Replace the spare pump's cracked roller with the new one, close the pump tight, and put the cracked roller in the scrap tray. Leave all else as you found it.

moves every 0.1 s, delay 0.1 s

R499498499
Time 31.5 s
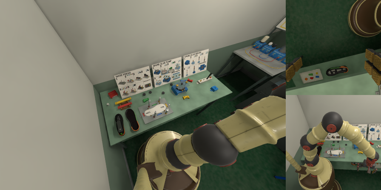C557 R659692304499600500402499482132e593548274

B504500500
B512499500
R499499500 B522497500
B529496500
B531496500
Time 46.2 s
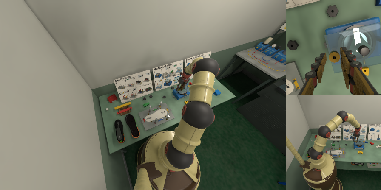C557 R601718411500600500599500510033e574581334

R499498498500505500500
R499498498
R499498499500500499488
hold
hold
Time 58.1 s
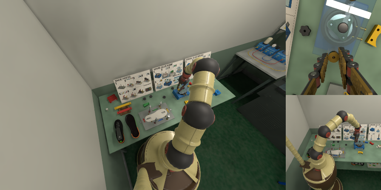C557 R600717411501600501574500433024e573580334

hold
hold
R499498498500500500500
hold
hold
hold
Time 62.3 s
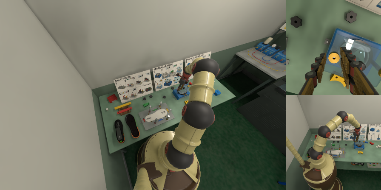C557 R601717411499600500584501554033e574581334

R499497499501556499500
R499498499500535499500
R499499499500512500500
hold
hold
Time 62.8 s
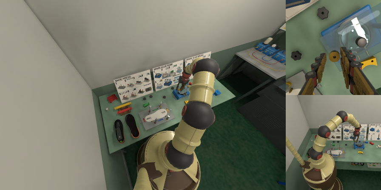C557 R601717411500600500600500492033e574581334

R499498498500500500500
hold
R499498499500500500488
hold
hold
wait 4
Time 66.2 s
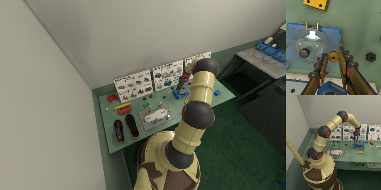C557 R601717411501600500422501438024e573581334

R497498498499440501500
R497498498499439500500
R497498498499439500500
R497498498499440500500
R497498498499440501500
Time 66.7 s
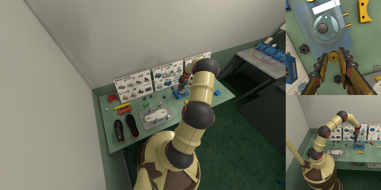C557 R601717411501600501521500402024e573581334

R497498498499439500500
R498498498499453500500
R498498498499476500500
hold
hold
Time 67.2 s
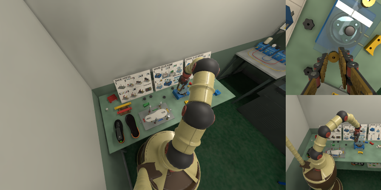C557 R601717411500600500582500443024e573581334

hold
R499498498
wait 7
R499498499500500500515
R499498499500500500509
hold
hold
hold
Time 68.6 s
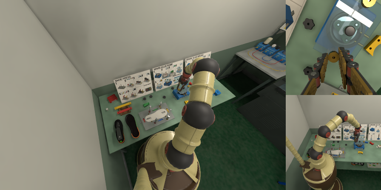C557 R601717411500600500582500443026e574581334

hold
R500498498500506500500
R499498498500527500500
R498497498501548500500
R498497499501558500500
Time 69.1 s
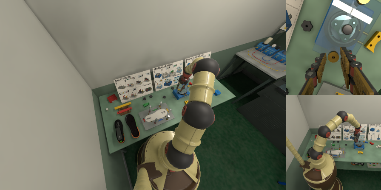C557 R601717411500600500572500430033e574581334

R498498499501560500500
R499499498501560500500
R499498498500559500500
R500498499500559500500
R499498499501560500500
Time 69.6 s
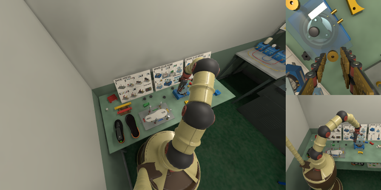C557 R601717411500600500472500404033e574581334

R499498499501560500500
R499497499500560500500
R499498498500560500500
R499498498501559500500
R500498499501559500500
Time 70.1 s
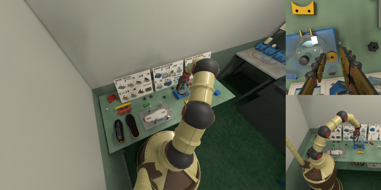C557 R601717411500600499401500483033e574581334

R500498499500560500500
R499498499500560500500
R499498499501560500500
R499498498501560500500
R499498498501559500500
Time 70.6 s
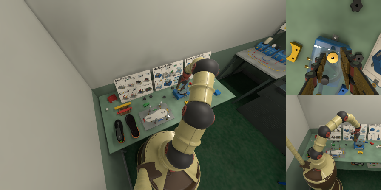C557 R601717411499600500450500587033e574581334

R499497499501559500500
R499498499500560500500
R499498499500560500500
R499498499501559500500
R499498499501559499500
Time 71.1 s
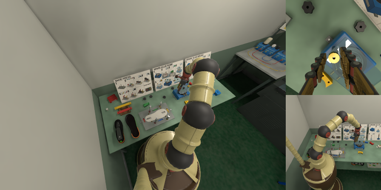C557 R601717411499600500545501589033e574581334

R499498498501560500500
R499498498501560500500
R499498499501554500500
R499498499500533500500
hold
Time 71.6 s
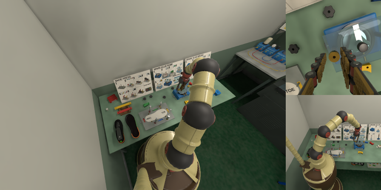C557 R601717411500600501600500502033e574581334

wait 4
R499498498
hold
R499498498
hold
hold
R499498499500500500488
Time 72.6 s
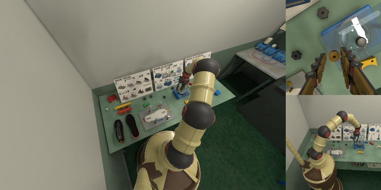C557 R601717411499600500600501493033e574581334

hold
hold
hold
hold
hold
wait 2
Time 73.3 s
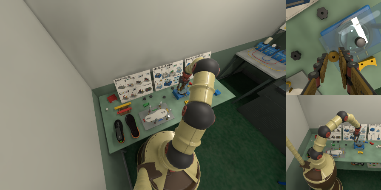C557 R601717411500600500600500493024e574581334

R497498498500495500500
R497498498500473500495
R497498498500451500500
R497498498500441500500
R497498498499439500500
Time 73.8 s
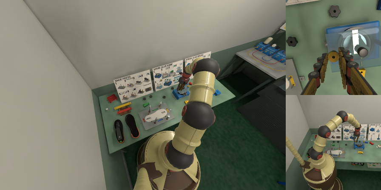C557 R600717411500600500592500539024e573581333

R497497498499439500500
R497497498499439501500
R497497498499439501500
R497497498499439501500
R497496498499439500500
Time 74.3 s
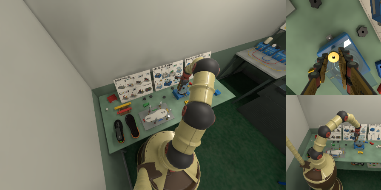C557 R600717411500600500505500600024e573581333

R497496498499439500500
R497496498499439501500
R497496498499439501500
R497496498499439500500
R497497498499439500500
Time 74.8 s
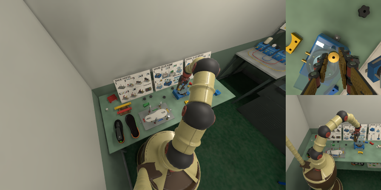C557 R600716411500600500412500548024e573580333

R497498498499439500500
R497498498499445501500
R497498498499466501500
hold
hold
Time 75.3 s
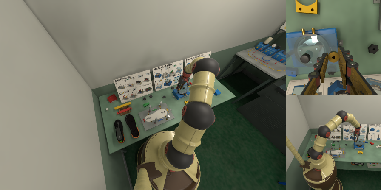C557 R600716411501600500406501465024e573580333

R497497498
R497489497500502501500
R496480496500506501500
R490472491500515500500
R485473485500524500500
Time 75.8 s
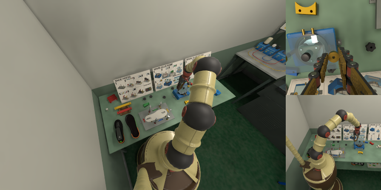C557 R600711410500600500404500472024e573578331

R476488476500531500500
R470507471500535501500
R472527473500536501500
R479539480500537500500
R486548486500538501500
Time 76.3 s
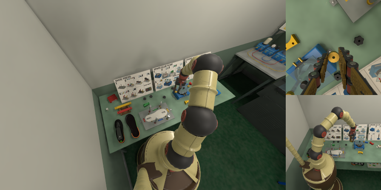C557 R587716398500600500408500538024e567572328

R491550491500538501500
R494549494501537500500
R496546495501535500500
R497536497501524500500
R499525498501512500500
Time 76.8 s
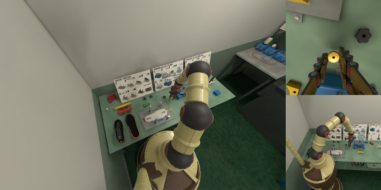C557 R584741395499600499445501583024e568585335

R499515498
R500508498501501499500
R500502500
hold
hold
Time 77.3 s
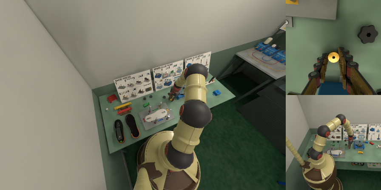C557 R584748395500600499450500587024e569591338

hold
hold
hold
R499498499500500500518
hold
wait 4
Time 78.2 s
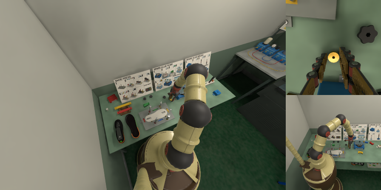C557 R584748395500600499450500587033e569591338

hold
hold
R499493498
R500484498
R501470500501509500500
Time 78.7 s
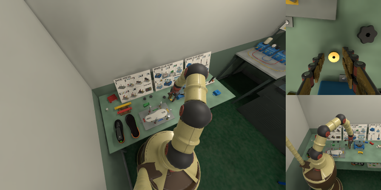C557 R584746394500600499450501587042e569591338

R501457500500524500500
R504449501500536500500
R508446504500541500500
R514447508500543500500
R520449513500543500500
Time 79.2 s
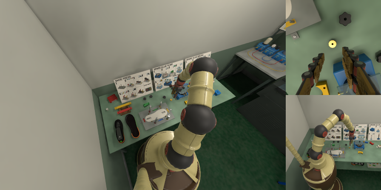C557 R587722396500600501502499600042e568576330

R527455516500543501500
R534462519500543501500
R539470522499543500500
R543478525500543500500
R545486526500543499500
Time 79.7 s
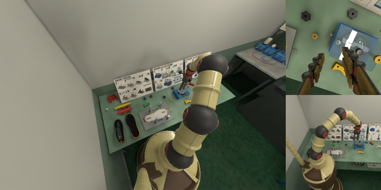C557 R604702407499600500573501568042e573571327

R546492526500543499500
R545497526501542499500
R543503524501541499500
R534511519501534499500
R520519511501525499500
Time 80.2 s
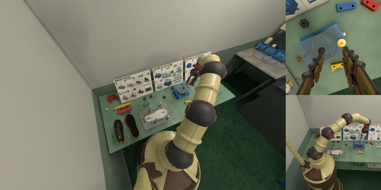C557 R628701421499600499600501497042e585585335

R508518504501515499500
R501509500
hold
hold
hold
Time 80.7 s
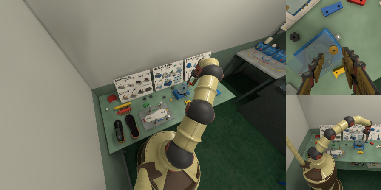C557 R631708423499600500598500479042e589593338

R499507500
R499516501501500499500
R499520500
R499516499
R499511498
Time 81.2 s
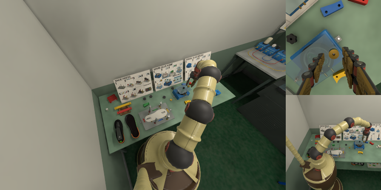C557 R631716424500600500598500479042e589598339

R499508498
R499504498500499500500
hold
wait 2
R499497498500500500479
hold
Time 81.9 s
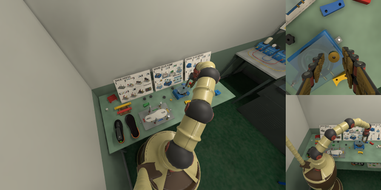C557 R631718424500600500598500480042e589600340

hold
hold
hold
hold
hold
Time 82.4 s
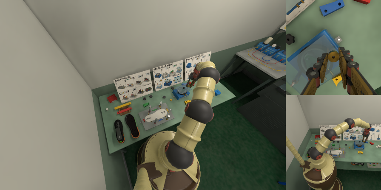C557 R631718424500600500598500480025e589600340

hold
R498498499500487500495
R498498499500464500500
R498498498500446500500
R498498498500440500500
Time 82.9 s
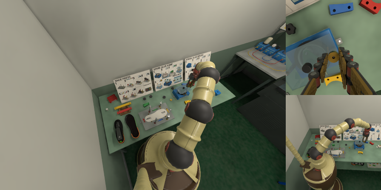C557 R631718424500600501599500514024e589600340

R498498498499440500500
R498498498499440500500
R498498498499439501500
R497498498499439501500
R497498498499440501500
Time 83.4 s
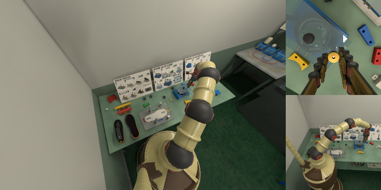C557 R632718424500600501531499595024e589599340

R497498498499440500500
R497498498499440500500
R497498498499439500500
R497498498498439501500
R497498497498440501500
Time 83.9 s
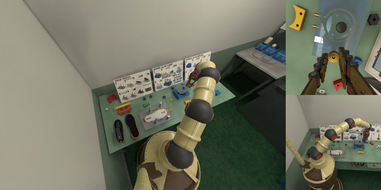C557 R631718424500600500422500562024e589600340

R497498497498440500500
R497498497499439500500
R497498497499439500500
R497498497499440500500
R497498497498440500500
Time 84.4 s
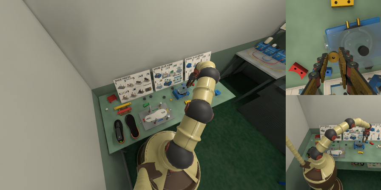C557 R631718424500600500405500468024e589600340

R497498497498439500500
R497498497499439500500
R497498497499440501500
R498498497498440501500
R498498497498440500500
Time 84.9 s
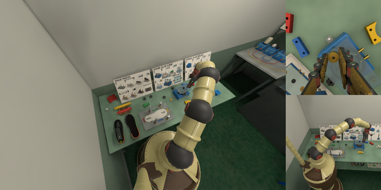C557 R631718424501600500486500401024e589599340

R498498497499440500500
R498498497499439500500
R498498497499452500500
R498498497499476500500
hold
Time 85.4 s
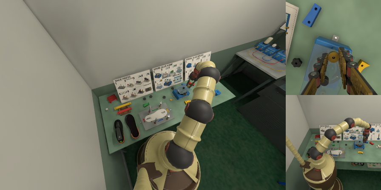C557 R631718424501600501574500432024e589599340

hold
R499498498500500500500
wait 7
R499498498500500500515
R499498498500500500509
hold
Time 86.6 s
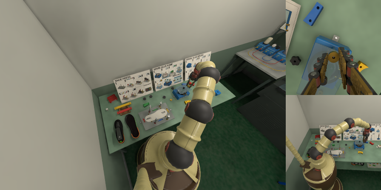C557 R632718424501600501575500434024e589599340

hold
hold
hold
hold
R499498499500515500500
R498497498500539500500
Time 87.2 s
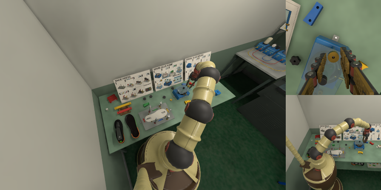C557 R632718424501600501575500434033e589599340

R498497498500555500500
R499497498501559500500
R499498498501560500500
R499498498501560500500
R499498499500560500500
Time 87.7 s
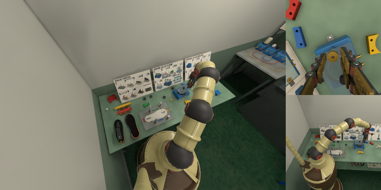C557 R631718424500600500492500400033e589599340

R499498499500560500500
R499498498501560499500
R499498498501559499500
R499498498501559500500
R499498498501560500500
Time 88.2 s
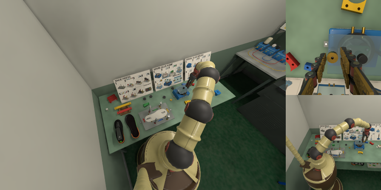C557 R631718424500600499407500463033e589600340

R499498498501560500500
R499498499501560500500
R499498499501560500500
R499498499501559500500
R499498498501559500500
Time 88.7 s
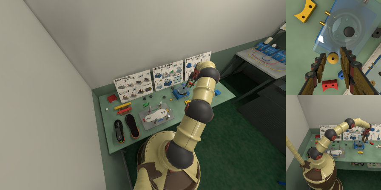C557 R631718424499600500426500567033e590600340

R499498498501560500500
R499497498501560500500
R499497499501560500500
R499498499501560500500
R499498499501559500500
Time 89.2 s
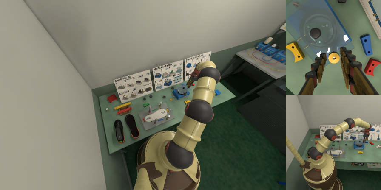C557 R631718424500600501526500596033e590599340

R499498498501559500500
R499497498501560500500
R499498498501560500500
R499498499501559500500
R499498499500544500500
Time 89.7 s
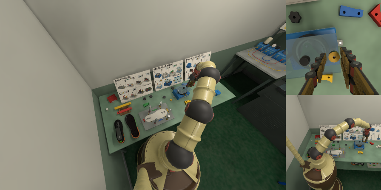C557 R631718424500600501598500520033e590599340

R499497499500521500500
hold
hold
R499498498500499499488
hold
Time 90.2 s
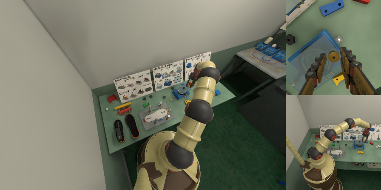C557 R631718424500600501598500479033e589599340

R499498499500500500500
R499498499
hold
hold
hold
